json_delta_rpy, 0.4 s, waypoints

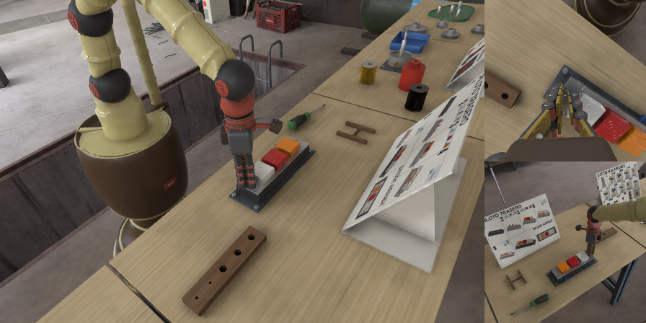R 615 -23 65, 1 0 -100, -57 82 -1, 8. Base. Camera 1005 -461 628, -51 56 -65, 78 62 -8

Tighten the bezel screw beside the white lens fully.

{"arm": {"position": {"x": -0.6, "y": 2.5, "z": -1.5}, "rotation": {"roll": 0.2, "pitch": 0.2, "yaw": -22.8}, "grip": 0.17}, "base": {"forward": 0.0, "left": 0.4, "turn_left": 0.0}}
